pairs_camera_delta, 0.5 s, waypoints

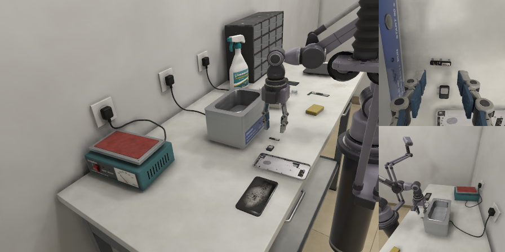R 292 -2 922, 13 87 47, 81 18 -56, 43. Camera 536, -13 -87 -48

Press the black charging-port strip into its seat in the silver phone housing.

position x=+3 y=+3 z=+6 rotation rx=+0.4 ry=+0.4 rz=-0.1 grip=+1
